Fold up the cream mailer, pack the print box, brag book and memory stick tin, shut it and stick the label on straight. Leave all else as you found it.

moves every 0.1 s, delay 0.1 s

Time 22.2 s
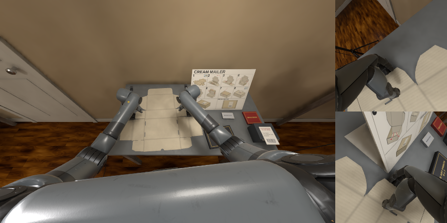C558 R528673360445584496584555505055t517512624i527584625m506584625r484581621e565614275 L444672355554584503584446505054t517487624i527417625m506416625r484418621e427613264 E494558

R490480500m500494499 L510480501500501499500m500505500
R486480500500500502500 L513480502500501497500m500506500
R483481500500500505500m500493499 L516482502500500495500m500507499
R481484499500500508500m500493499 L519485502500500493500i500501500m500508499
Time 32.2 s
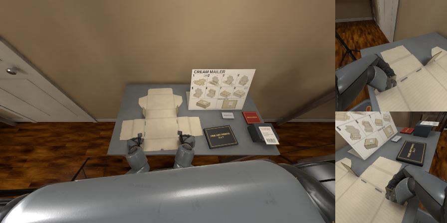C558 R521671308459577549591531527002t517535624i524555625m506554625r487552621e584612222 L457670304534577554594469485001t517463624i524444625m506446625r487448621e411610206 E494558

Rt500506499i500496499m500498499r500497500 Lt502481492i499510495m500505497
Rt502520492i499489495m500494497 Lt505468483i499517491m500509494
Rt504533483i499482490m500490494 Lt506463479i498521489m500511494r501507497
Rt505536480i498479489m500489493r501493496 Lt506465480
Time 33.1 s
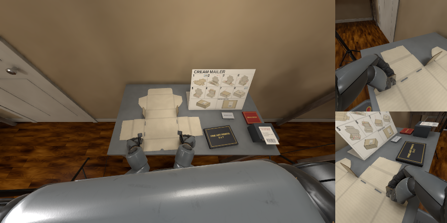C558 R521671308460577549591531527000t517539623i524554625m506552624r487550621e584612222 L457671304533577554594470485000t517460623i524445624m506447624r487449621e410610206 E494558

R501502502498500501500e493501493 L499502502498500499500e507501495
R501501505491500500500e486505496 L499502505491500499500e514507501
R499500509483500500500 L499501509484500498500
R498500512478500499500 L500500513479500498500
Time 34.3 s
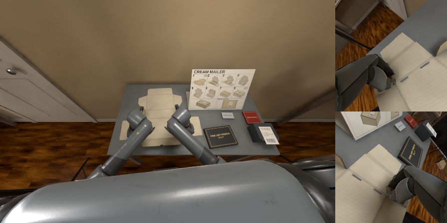C558 R521672319463592490593537503000t517539622i524553625m506551624r487548620e564621248 L455672315537593494593463508000t517460623i524445624m506448624r487451620e424619237 E494558

R497511512498500501500t506534481i498477488m500489494r500496498e496499513 L502511513
R497514513499501501500 L501514514
R497515513t505535481r500498499 L501515514
R497514510 L501514511
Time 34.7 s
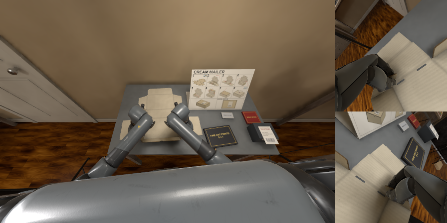C558 R521676324463592486593537502000t519538623i524554625m506551623r488546619e562621254 L455675320537592492593463510000t518460623i524445624m506448623r487453619e425619244 E494558

R497512507t502527488i499482492m500492497r500500501 L501512508501500499500t503473487i499517493m500507497r500501500
R498506503t500510497i499494498m500497499r500500501 L502505504t500490497i500506498m500502499
R497499500501500502500t499500500i500501500m500501500r500501500 L503499501t499500500i500499500m500499500r500499500
R495496498501501505500t499499500i500501500r500501499 L505496500502499495500t499501500m500499500r500498500
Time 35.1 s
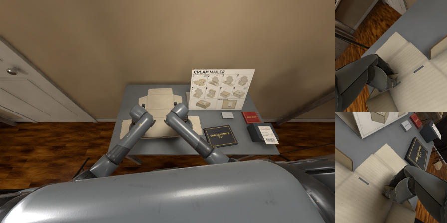C558 R520678325464592486593537502000t519537623i524554625m506551624r487546620e562621255 L455677321537592491593463509000t519461623i524444625m506447623r487453620e426619244 E494558

R493494497500501509500t499501499i500500499m500500499r500499499e507500494 L508494499502499491500t499499500m500500499r500500499
R491493496500501511500t500501499m500500499r500499499e508500494 L509493497501499489500t500499500m500500499r500501499
R490493497501501511500t500499499i500502499m500501499r500501499 L511493498501499489500t500501499i500498499m500499499r500500499
R489493506503501508500t500493499i501509499m500509499r499510499 L510493507504499492500t500507499i501492499m500493499r499491499
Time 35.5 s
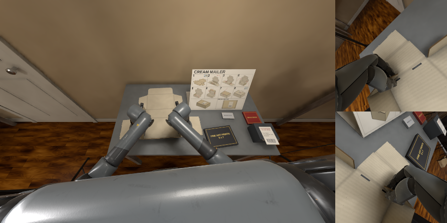C558 R518675323454588487588547501007t518534623i524558625m506557625r487553622e565621251 L457674320547588493588454510008t518465624i525441625m506441625r487446622e426620240 E494558

R492493516506501505500t499497500i501505499m500504499r499508499 L506494516507499495500t500501499i500498499m500499499r499493499
R502493522507501503500t499492500i501510499m500509499r499509498 L495494521507499498500t499506499i501493499m500494499r499492499
R515494523505501502500i500505500m500506500r499510498 L482494521506499499500i500496501m500495501r499492499
R532494523503500502500t499491501i501508501m500509501r499511500 L466493519t499509501i501491501m500490501r499490500e482494505
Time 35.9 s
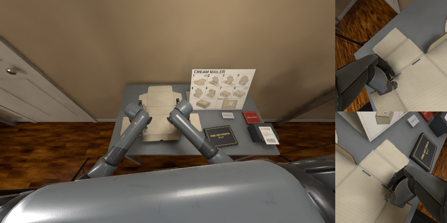C558 R517671330448585494585552504022t517527623i525566624m506565624r486564620e566620253 L457671327552586501586449506019t517470623i525435624m506436624r486436621e425619242 E494558

R545494521501500502500t500496501i500503501m500504501r500505501 L453493516501500498500t500504501i500496501m500496501r500496500
R552496518t500493501i501507501m500507501r499506501e525493502 L445496511501500498500t500507501i501493500m500493500r499494500
R554501514500500501500t500498500i500502500m500502500r500501500e526493500 L444501506t500502500i500499500m500499500r500499500
R555504511500500501500t500494500i501506500m500506500r499506500e524493498 L444504503500500499500t500506500i501494500m500494500r499494500
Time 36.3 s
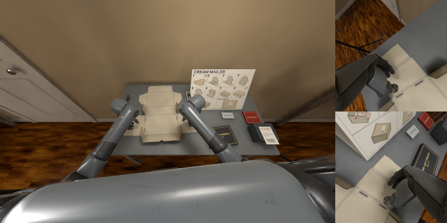C558 R537670339446584496584554505037t517519624i526573625m506573625r485574621e575618255 L437669333554584503584446505034t517478624i526427625m506428624r485428621e415616242 E494558

R551504509500500501500t500493500i501507500m500507500r499507500e520493498 L448503503t500509500i501492500m500492500r499492500
R532502506t500494500 L468502502m500492500
L489501501500499500500
R501500500 L499500500i500499500
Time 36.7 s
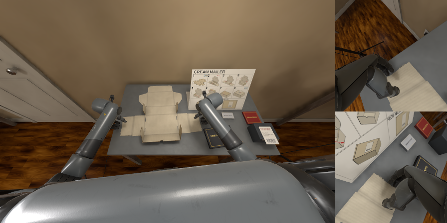C558 R554671343445583496583555505051t517513624i527580625m506580625r484580621e581616255 L420671334555584503584445505050t517486624i527420625m506420625r484420621e410614242 E494558

hold
hold
hold
R499501501 L501501500
L501501501
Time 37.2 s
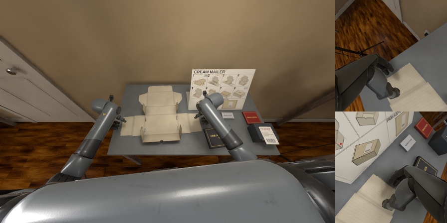C558 R554671343445584496583555505052t517512624i527581625m506581625r484581621e581616255 L420671334554584503584445505052t517487624i527419625m506419625r484419621e410614242 E494558

hold
hold
hold
R502508504 L497508505
R504516508 L495516509
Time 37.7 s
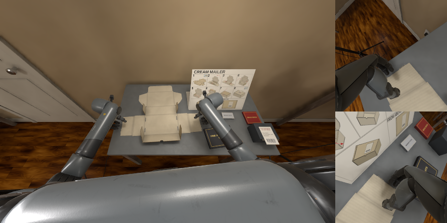C558 R554672343445584496583555505052t517512624i527581625m506581625r484581621e580616256 L420671335554584503584445505052t517487624i527419625m506419625r484419621e410614244 E494558

R503518507 L496518508500501500500
R500514503 L499514503
R497506500 L503506500
R493502498 L507502499
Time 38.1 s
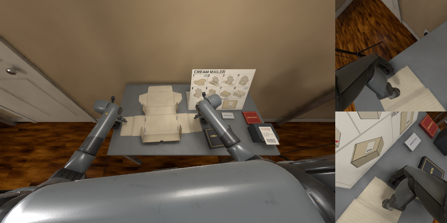C558 R555678345446584496584555505050t517512624i526579625m506580625r484581621e579616257 L418677337554584503584446505051t517487624i526421625m506419624r484419621e411613246 E494558

R490502498500501501500i500503500m500501500 L510501500i500497500
R489502499 L511501501
R492502499i500503500
R495501499i500503500 L504501500i500497500
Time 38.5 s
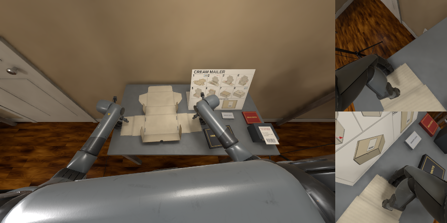C558 R552678345446584497584555505052t517512624i527580625m506582625r484581621e578616257 L421677338554584503584446505052t517487624i527420625m506418624r484419621e413614246 E494558

R496498500 L503498500500500499500
R497493500i500502500 L503493500
R497487500 L503487500i500500501m500503500
R496483499i500499500m500496499 L505483500i500501500
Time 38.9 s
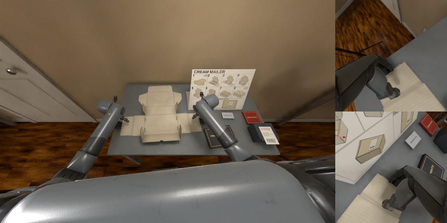C558 R551675345445584496584555504055t517512624i527583625m506585625r484581621e578616257 L422675337554584503584446505055t517487624i527417625m506416625r484419621e412614245 E494558

R492481499m500495499 L508480500i500502500m500505500
R489479499m500493499e501499503 L511479501m500506499
R484479499i500498500m500492499 L515480501m500508499
R480481499m500491499 L520481502i500502500e502500503
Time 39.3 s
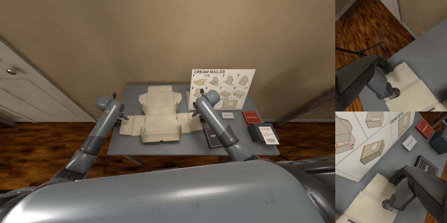C558 R549667345446584497584554504056t517512624i527583625m506586625r484581621e578616258 L424667338554584503584446505055t517488624i527418625m506414625r484419621e413614246 E494558

R476484499i500497500m500490499 L524483502m500509499
R473487498m500490499 L526486502m500510499
R472492498m500493500 L527492502
R473496499m500502501 L527496502m500499500
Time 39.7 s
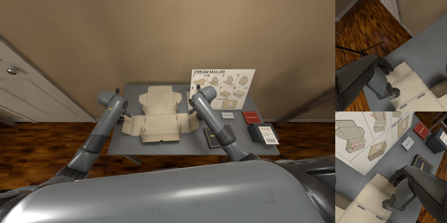C558 R540660345446584497584554504051t517512624i527583624m506576624r484581621e574617261 L433659339553585504584447505051t517488624i527417625m506423624r484419621e415615249 E494558

R475500499i500497501m500505501 L526500502i500503500m500495501
R479501499499499501500 L521502502i500501500
R486497499 L514497501
R493491501499499501500t500501500 L507491502500501499500m500498500
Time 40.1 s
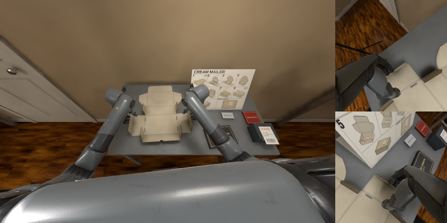C558 R531658344446584497584554505050t517512624i526578625m506580624r484581621e570618262 L442657339554584503584446505050t517488624i526422624m506420625r484419621e419616250 E494558

R500488506500493501500i500502500 L499488506500507500500i500498500
R504488511501486499500t500502500i500501500m500499500r500499500 L494488510500514501500t500499500i500500501m500501500r500501500
R502490511502477498500 L496490511501523502500i500500501
R498493508502469497500t500502500i500498500m500498500r500498500e519488516 L501493509502531503500t500497500i500502500m500502500r500502500e481487512
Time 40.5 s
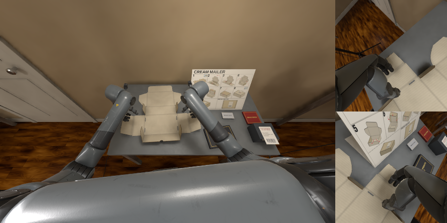C558 R531653347448584489583554518050t517513624i527580625m506580624r484581621e573615267 L441653342553585495584447492051t517487624i527420625m506420625r484419621e415613255 E494558

R494494508502462497500t500505499i500496499r500498500e520486519 L505493509503538504500t500493499i500504499e479485513
R491494510503457497500t500502499i500498499m500498500e517484521 L508493511503543504500t500498500i500502500m500502500r500502500
R489495511503455497500t500505499i500496499r500498500e514484522 L509495512502545504500t500495500i500503500m500502500r500502500
R489496512503454497500t501512498i499493499m500496499r500497500 L510496513502546503500t501489498i499507499m500505499r500503500
